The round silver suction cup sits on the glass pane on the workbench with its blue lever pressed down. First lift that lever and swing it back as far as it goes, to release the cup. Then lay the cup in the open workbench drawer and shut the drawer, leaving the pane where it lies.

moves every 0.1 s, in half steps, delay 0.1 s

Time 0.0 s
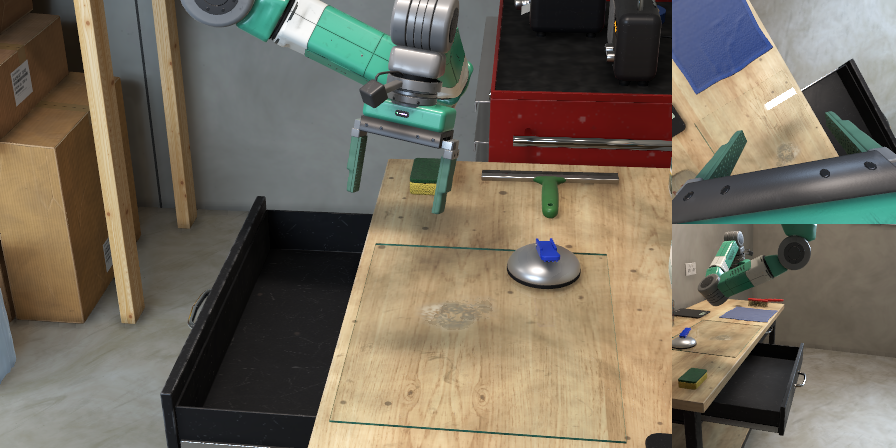C528 R514662575482596477411494545110e530656659

hold
R502500501500502500500
R506502501500508496500e506488505
R516504503501518487500e516472514
R530510507501530478500e525452523
R544516514504542473500e531436532
R561524524508552468500e536416546
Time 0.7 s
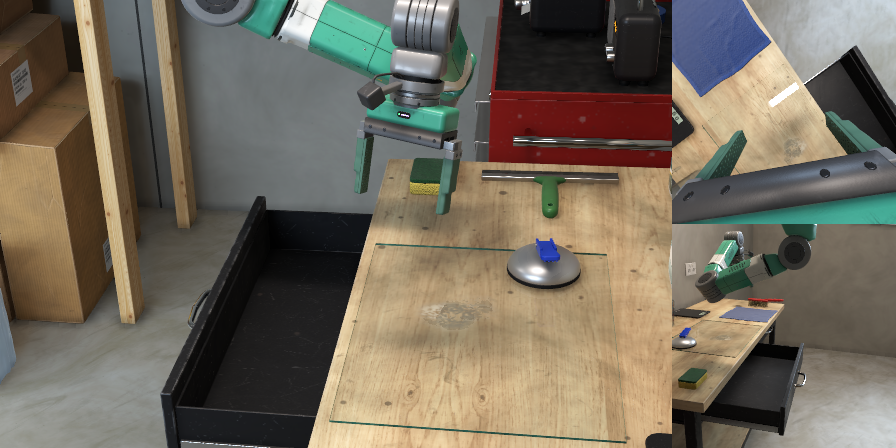C528 R516663575487597479416500555110e533651661

R577530538516560466500e535400552
R595536557522564466500e530388563
R608540577528564469500e521382567
R619538600533562471500e512376569
R622532617537558478500e501382564
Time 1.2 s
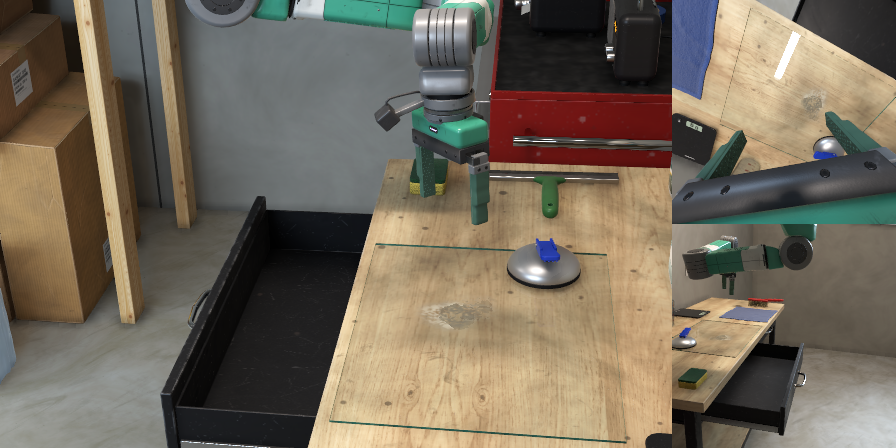C528 R536671587508600495455508589110e541626674

R621526629539552483500e491388566
R611516631537544486500e485398557
R592508625533536491500e481414546
R574498607529526496500e481430535
R550498578521518499500e485452522
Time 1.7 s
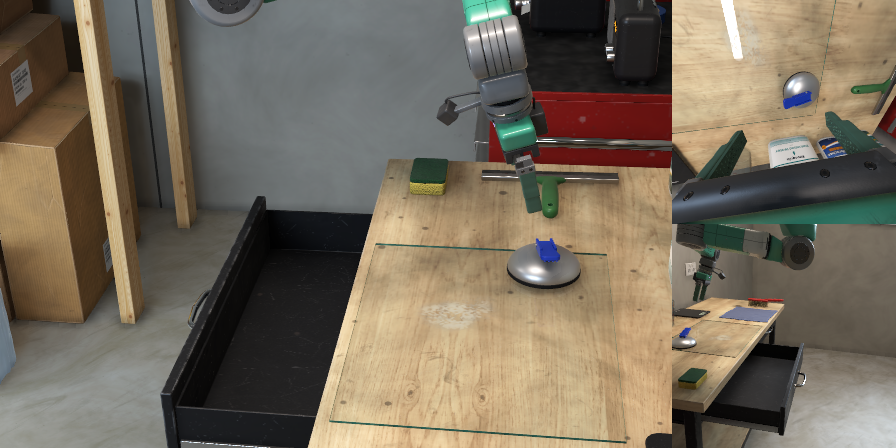C528 R565677617525595519495482598110e538600689

R527498546512510499500e491472509
R509498518
hold
hold
hold
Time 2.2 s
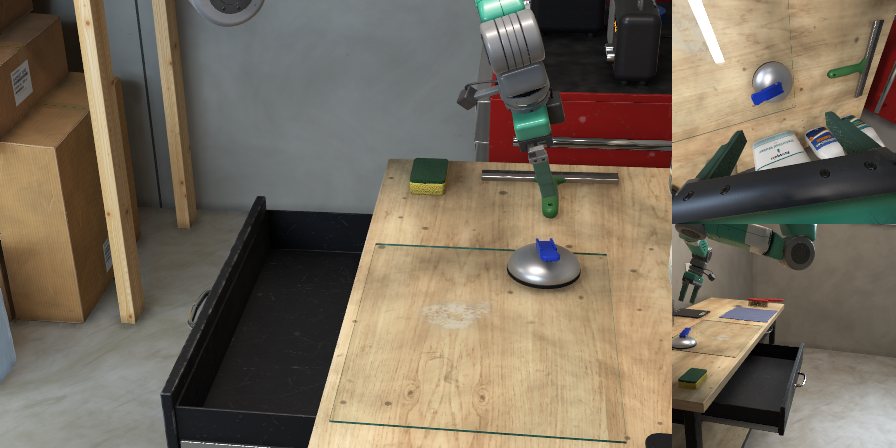C528 R571677628528593525504473596110e536593693

R500502500
R500512500e500512500
R500526500e500528500
R500542500e501544498
R500554500e501550498
R500560500e502554496
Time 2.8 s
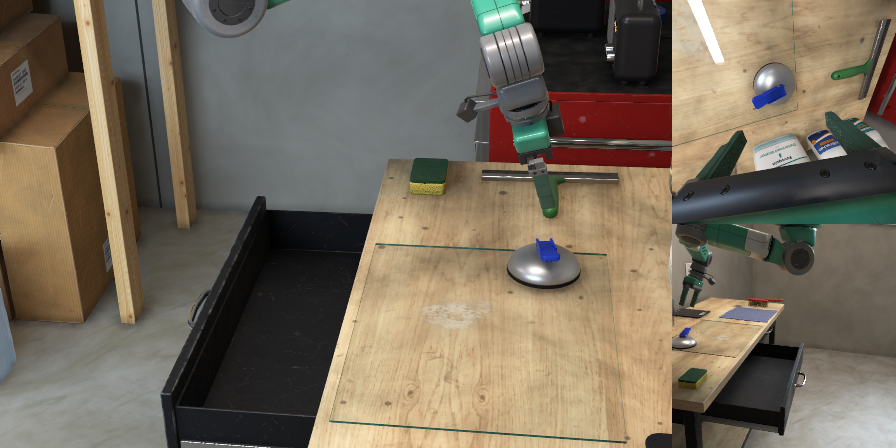C528 R571682628528593525503473596110e536598693

R498556499e501552498
R500548500e500550500
R500546500e500548500
R500546500e500548500
R500544500e500546500
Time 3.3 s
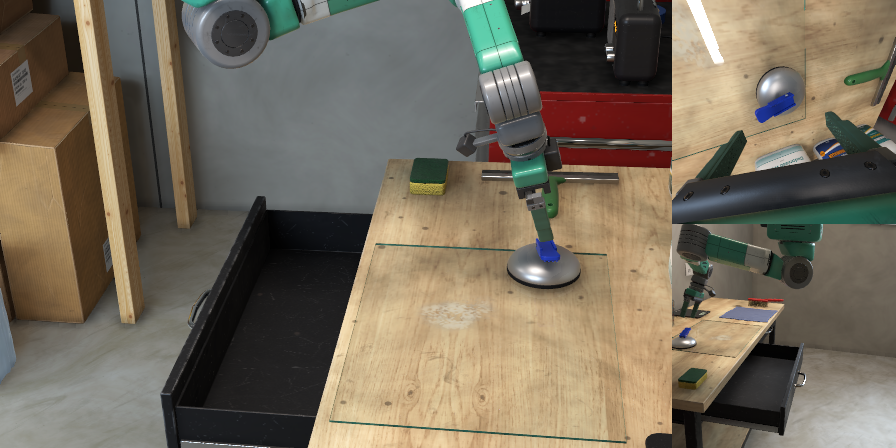C528 R571696628528593525503473596110e537611692

R500534500e497540501
R500518500e498522499
Re499510502
hold
hold
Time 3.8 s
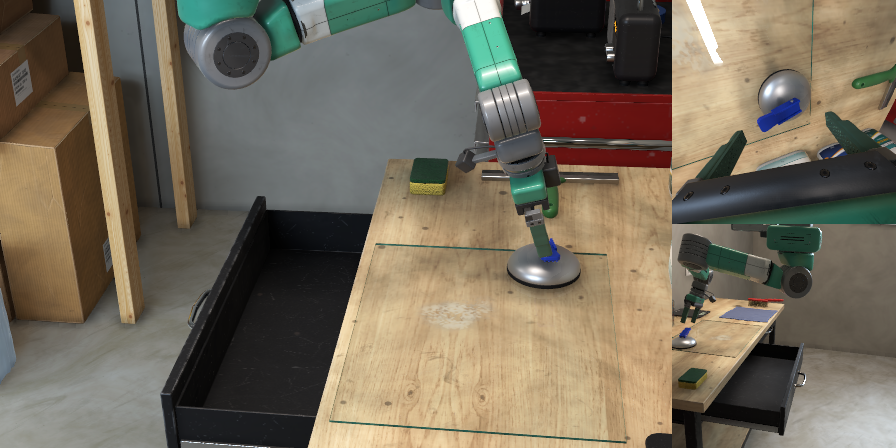C528 R571702628528593525503473596110e536618693

hold
R507522503500500500489
R513542506500502500483
R515556509
R515554509500502500497
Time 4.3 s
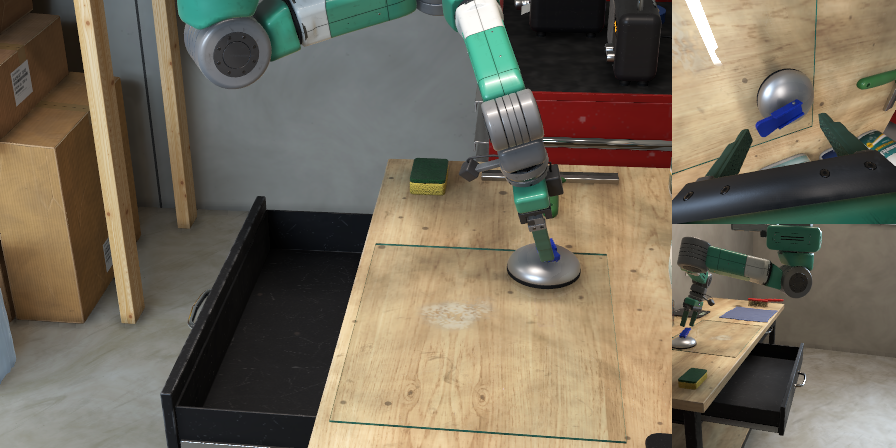C528 R573707629528593525504472596093e537621693

R515550511
R513542510
R506524505
R504510502
hold
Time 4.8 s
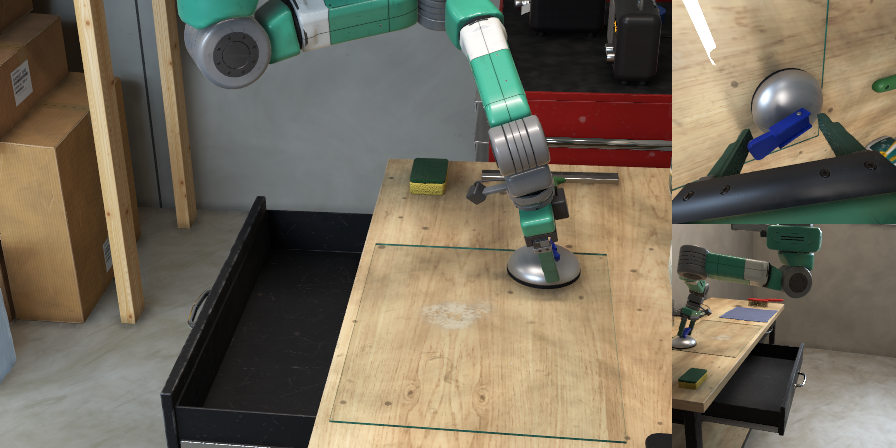C528 R576717631528593525505472596090e538627693

R500500500500500500460
R500500500500500500460
R500500500500500500460
R500500504500500500490
R501500503500500500490
R501500503500500500490
hold
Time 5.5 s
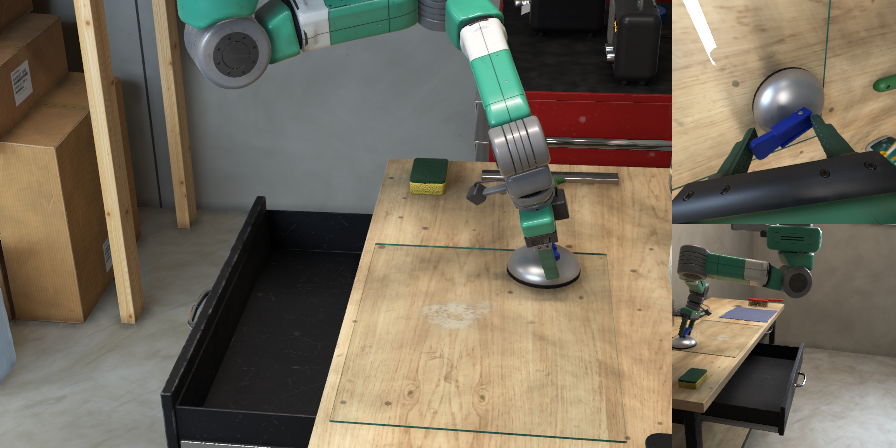C528 R576717631528593525505473596075e538627692

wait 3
R499502502494500499500
R499504502487500500500
R500502500475500502500
R500500500464500501500
R500498500457500502500
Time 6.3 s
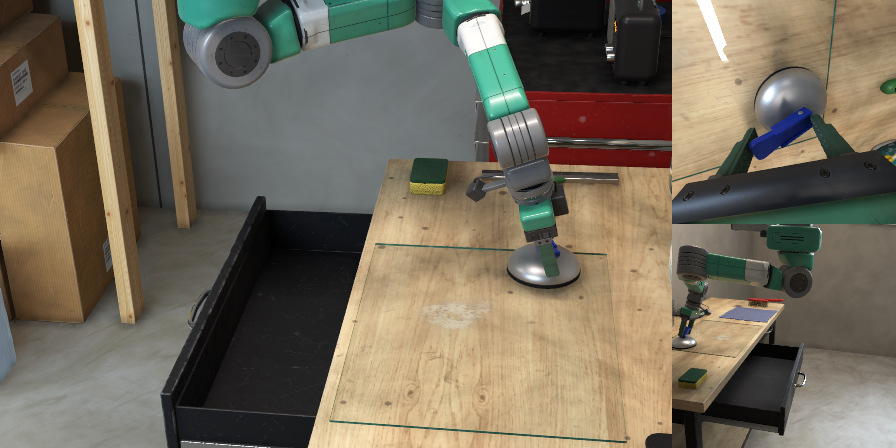C528 R576716630528595516505482598075e537628697

R500498500454500503500
R498498499454500503500
R498498499454500503500
R498498499457500502500
R498498499459500503500
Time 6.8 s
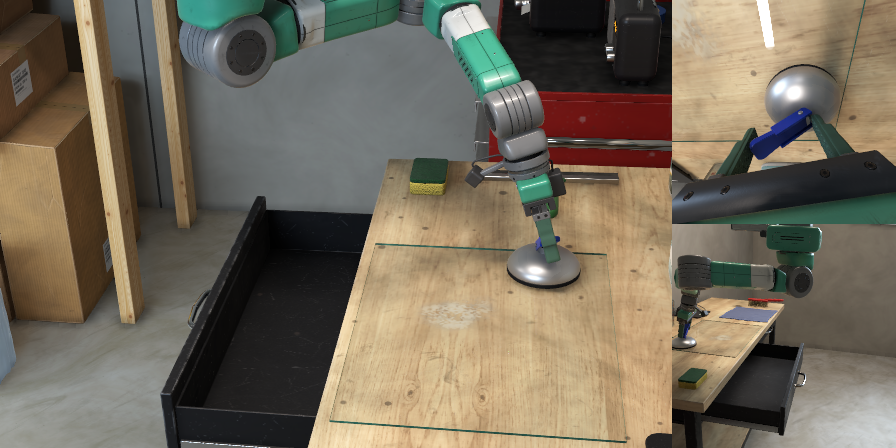C528 R576714630526595481505519598075e529633716

R498496499471498502500
R498496499486498502510
R499496497
hold
hold
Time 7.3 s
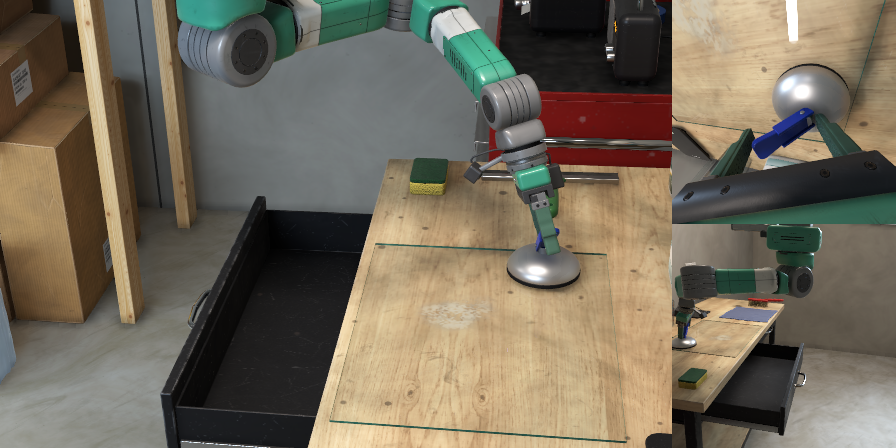C528 R576712630525591466505534594085e523638725

R500500500
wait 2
R498500504513500500500
R497498505529500498500
R498496504538500498500
R497494505538500498500
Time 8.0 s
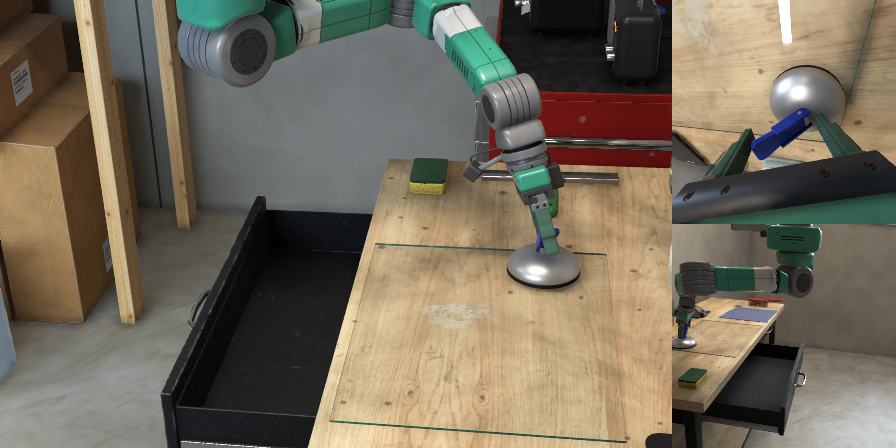C528 R575712631525593474504526597085e526635722

R497492507538500498500
R495492506538500498481
R498496504538500498500
R499502506540500499482
R500502504540500499500
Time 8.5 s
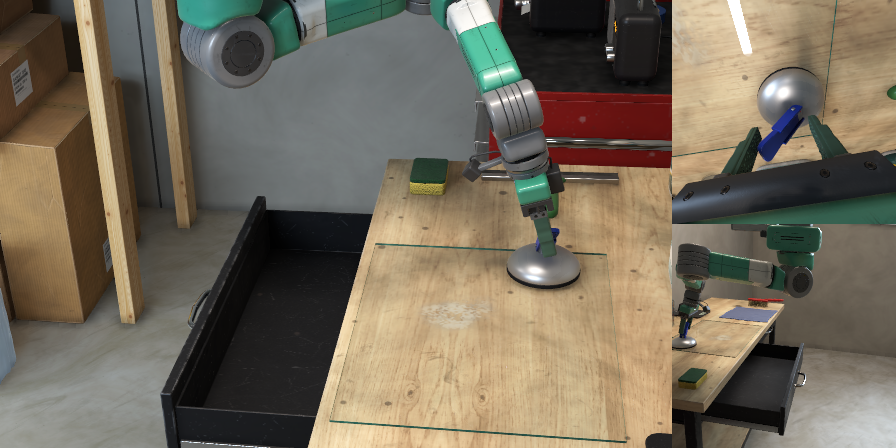C528 R575711632527596505505493600066e533625706

R500502504538500498491
R499502506538500498500
R501502507538500498491
R501500507538500498500
R501498507538500498493
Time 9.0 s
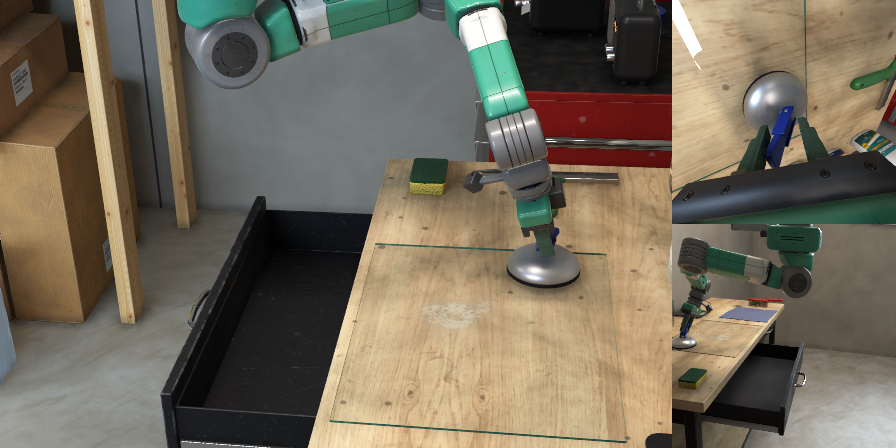C528 R575711634528590534504464593040e538622688

R499498506538500498500
R498498504536500499500
R499498502523500498500
hold
hold
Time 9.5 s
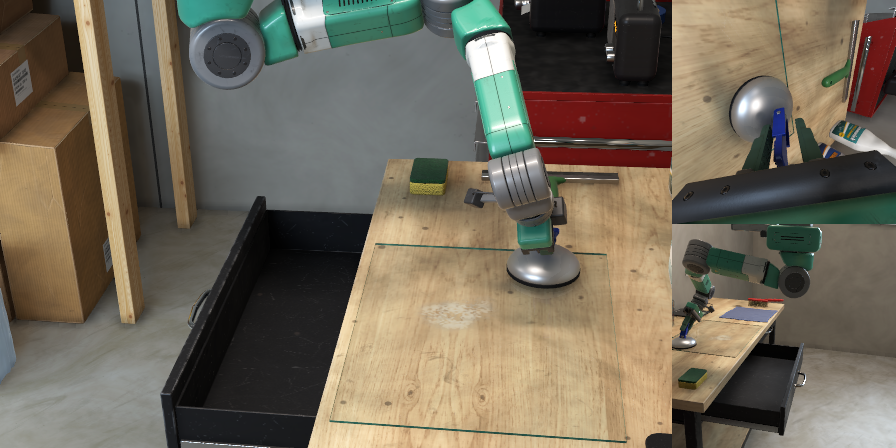C528 R575711635529574561504436577032e540624672

R500500500500500500468
hold
hold
hold
hold
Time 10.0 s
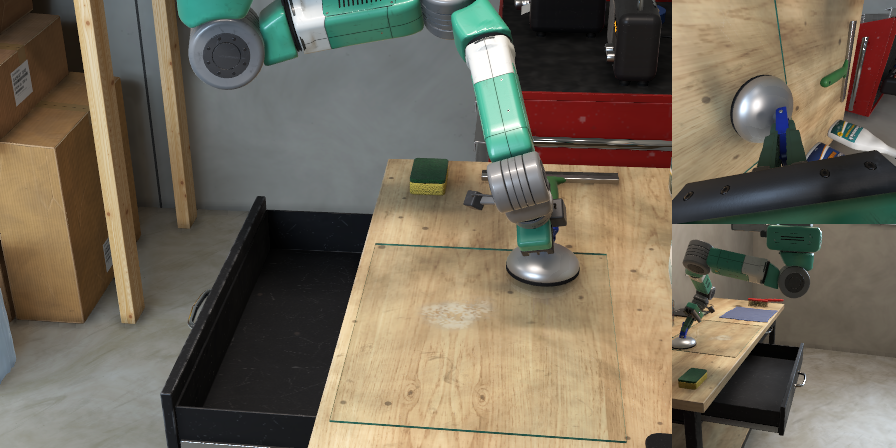C528 R575711635530573561503435576008e540624671

R500502500496500500500
R500504500487500500500
R501504503475500502500
R502502505465500504500e494494574
R502502505459500503500
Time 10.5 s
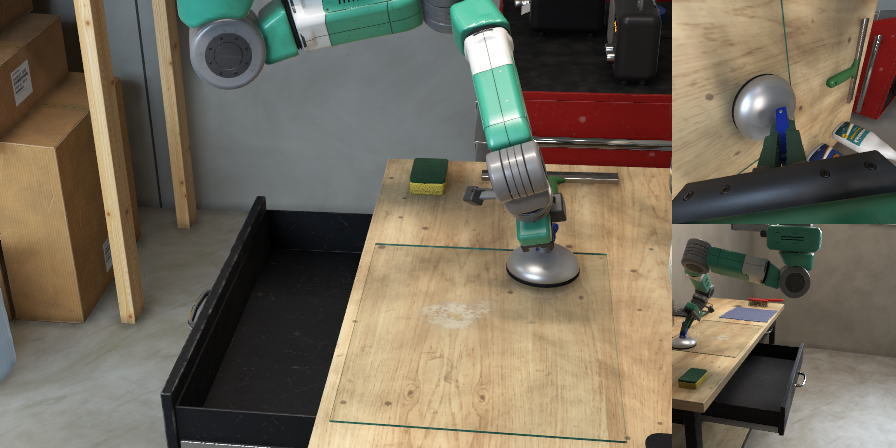C528 R575711635530579553503443582008e540623676

R501504507457500502500
R501504507458500505500
R501506507458500505500
R501506507459500503500
R501506507459500503500
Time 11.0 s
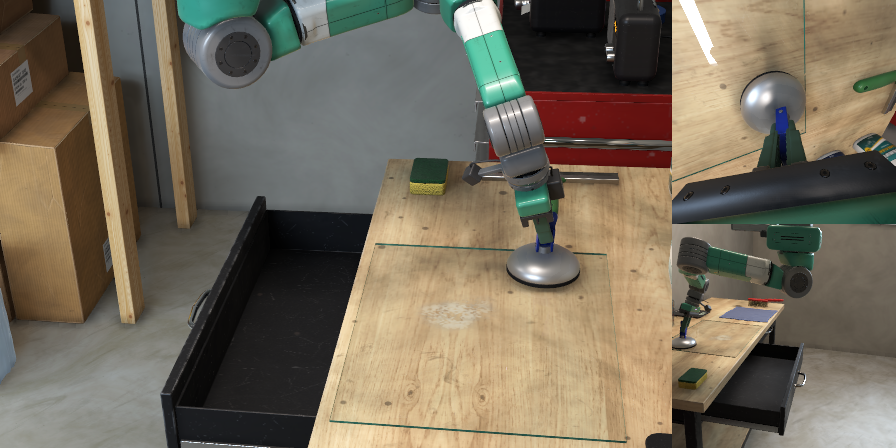C528 R575710636529593523504475597008e536621697

R501508507458500505500
R501508507458500505500
R501508507460500506500
R499510506461500504500
R499510506459500503500
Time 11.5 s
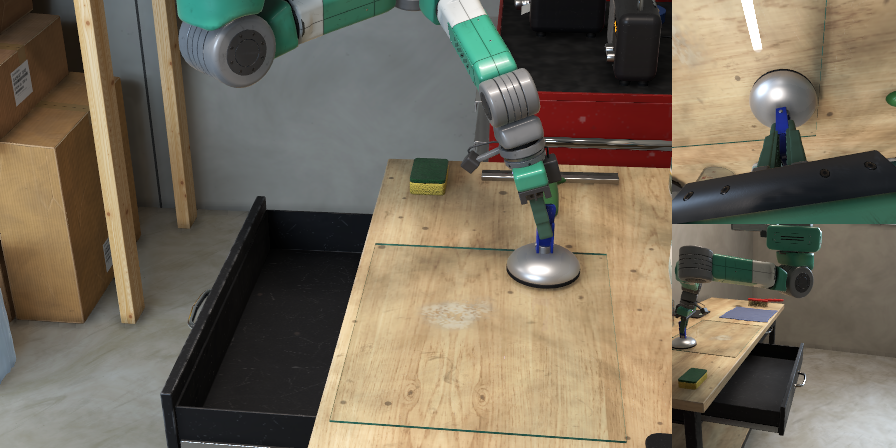C528 R575710637527596490505509599008e528627717

R500510504458500505500
R500510504458500505500
R500510504463498505500
R499506502476498504500
R500502500490498502530
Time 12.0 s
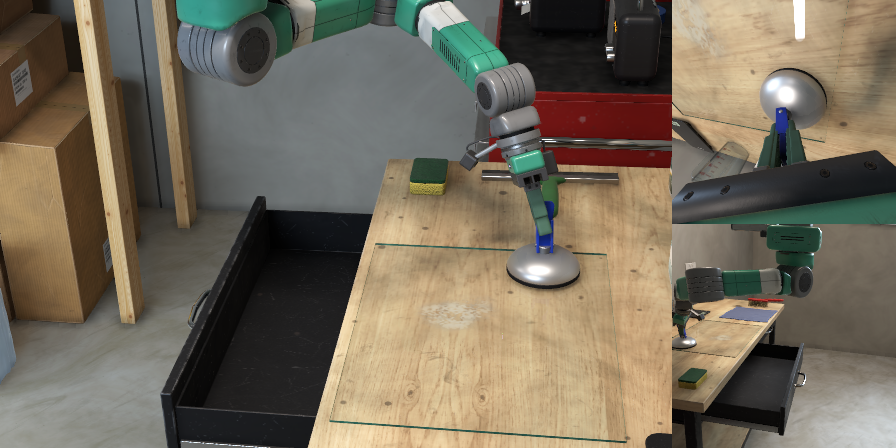C528 R575711639525587458505542591008e516639734

R500500500
hold
hold
hold
hold
R500496504506474507536
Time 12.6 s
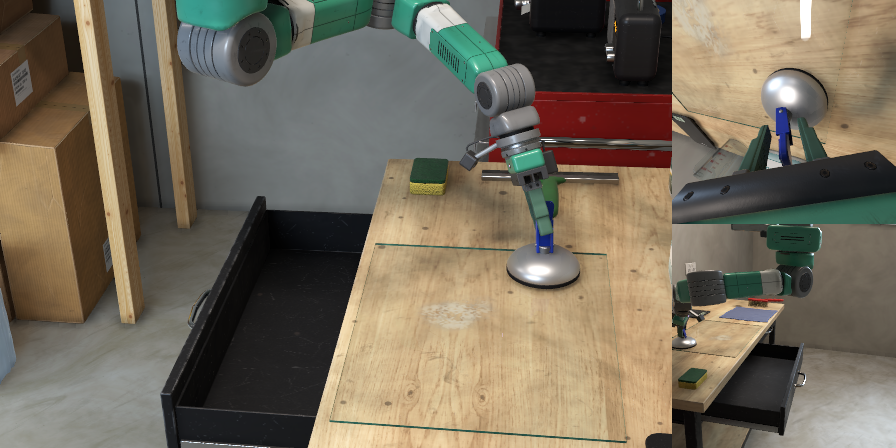C528 R575711639525587457504544590038e515641735

R500492509510448516500
R502496505513430519500e531472466
R502502501515426520500
R501508498515422520500
R501508498514420522500
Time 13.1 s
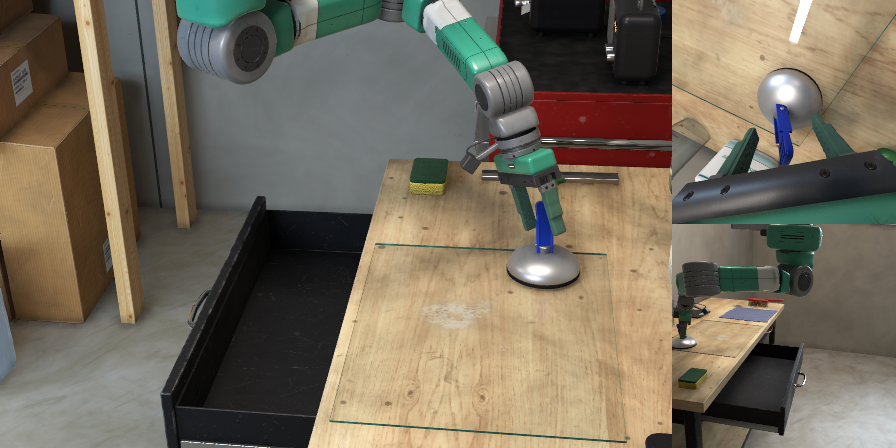C528 R575710640528593478456533584074e520636729

R501508498514420522500
R500506496516422523496
R498506495516422523500
R495506496516422523482
R495506496515428520500
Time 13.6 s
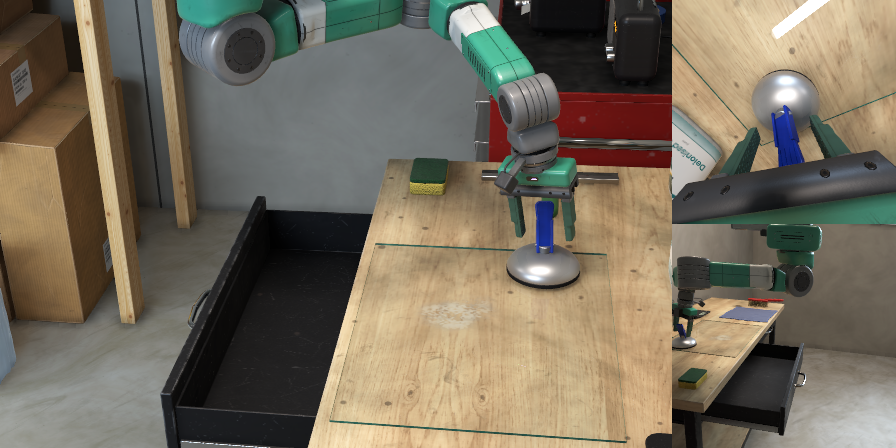C528 R575712639514599506408511538060e531634714

R495506496512442517500
R497504496507464510500
R498502499503484504500
hold
hold
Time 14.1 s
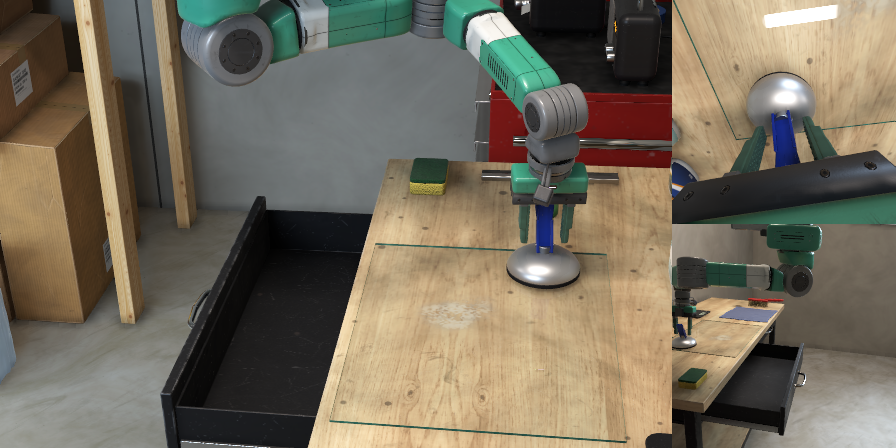C528 R574713638500599516400500504052e535635704

hold
R500500500500502500460
R500500500500502500460
R500500500500500500460
R500500500500500500469
hold
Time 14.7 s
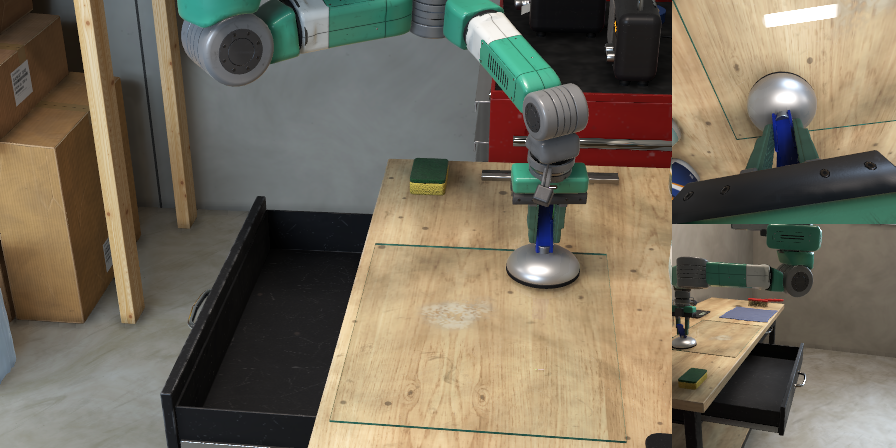C528 R575713638501599516400500505026e535635704

hold
R500502500496500500500
R500506500491500500500
R500510500482500500500
R499512502469500501500
R498512504460500501500
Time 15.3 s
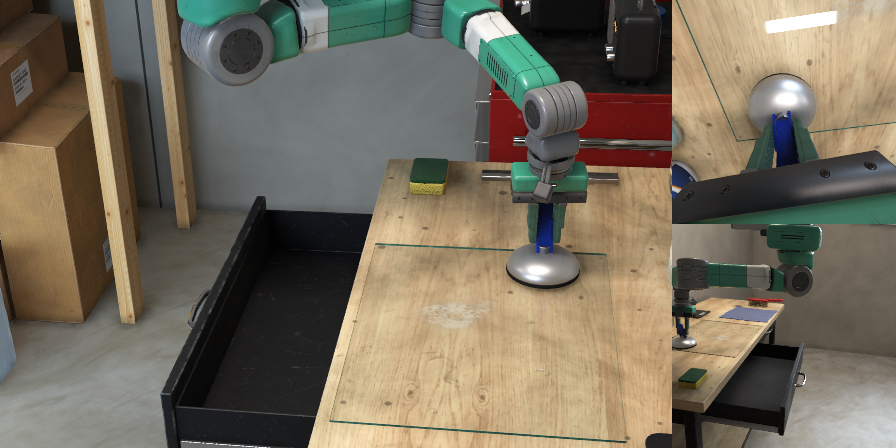C528 R574713638500599510400500505026e534636706

R500514504457498502500
R498514504457498502500
R499516502457498502500
R498516499462500502500
R499514497471500502500
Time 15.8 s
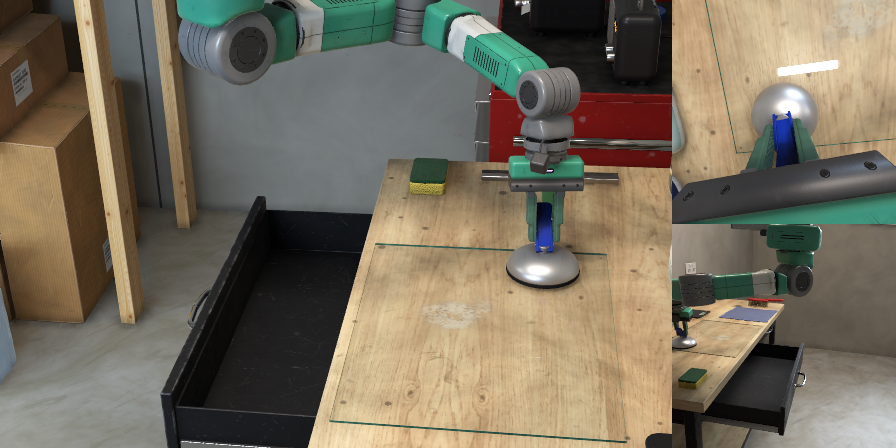C528 R575713638499597476400500505026e525646723

R499508497484500501500
R499504497500500500500
R498492499507500499500
R498478499506500501500
R500456500
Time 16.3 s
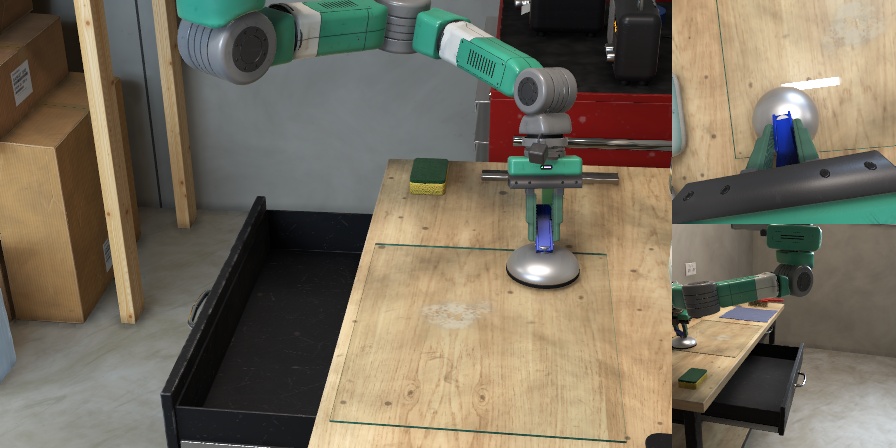C528 R574713638499594466400500505026e522650726

R503440499e501478503
R502442501e502480501
R500466500e498490504
Re499494502
hold
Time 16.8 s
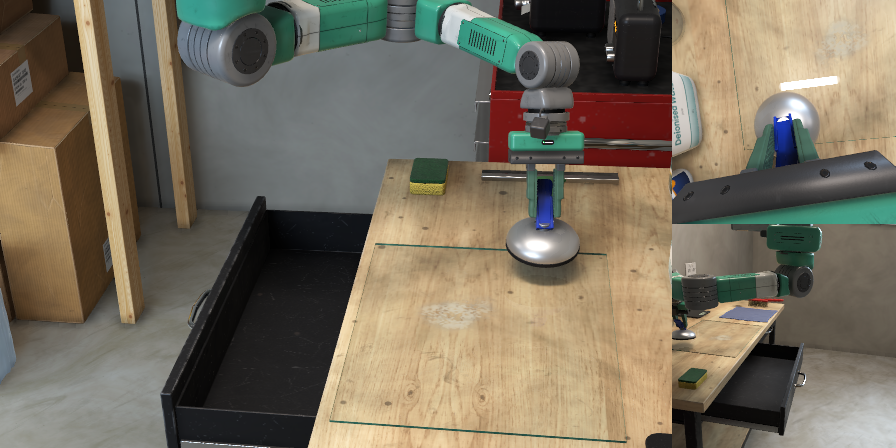C528 R574703638498594467400500505026e523645726

hold
hold
B496500500
B488500500
B479500500
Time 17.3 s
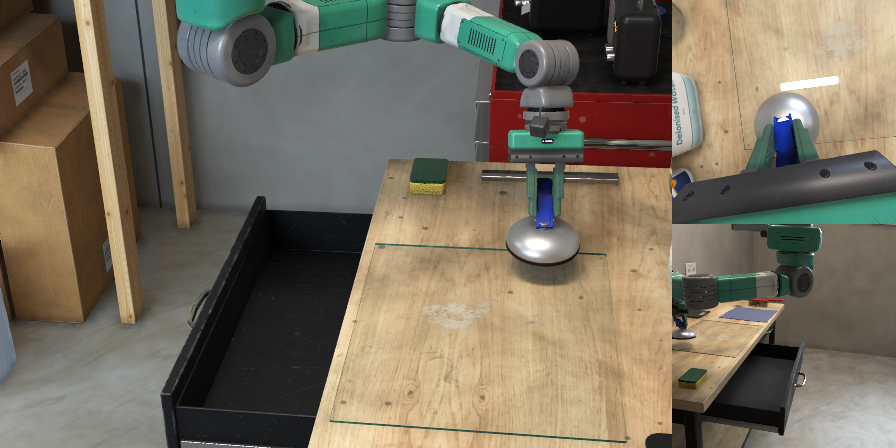C528 R574702638498594467400500505026e522645726

B470500500
B462500500
B454500500
B447500500
B441500499
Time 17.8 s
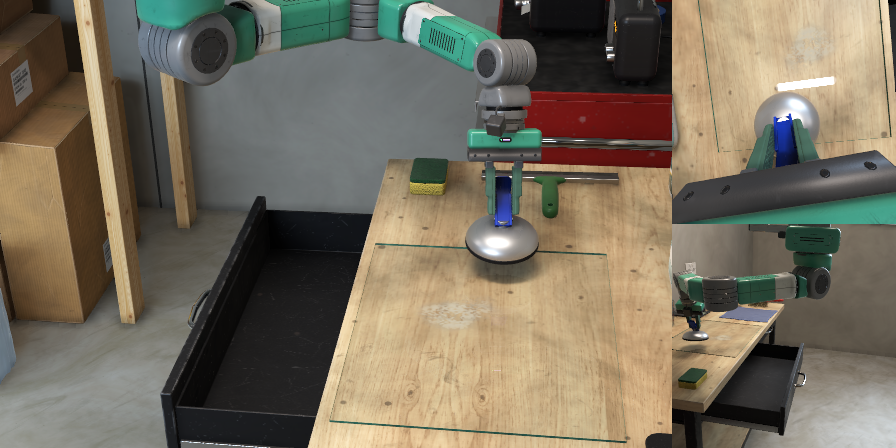C528 R556702641498594467400500505026e506645729

B436500499
B431500500
B429500500
B427500500
B425500499
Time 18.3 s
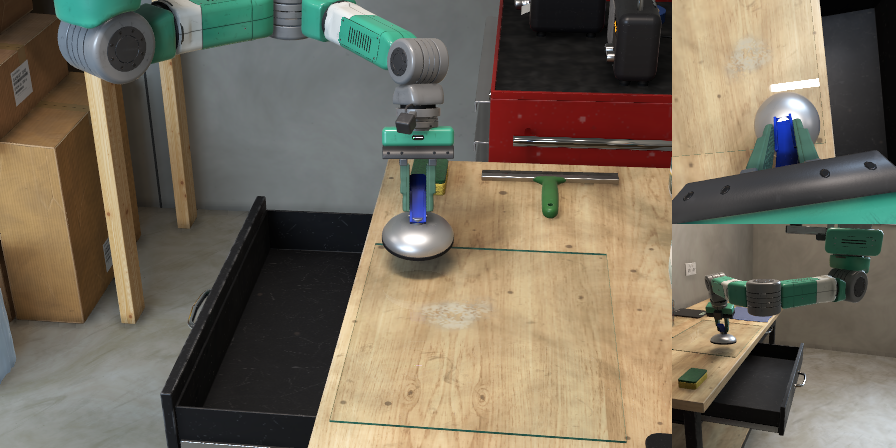C528 R525702646498594467400500505026e474645734

B425500500
B426500500
B428500500
B432500499
B435500499
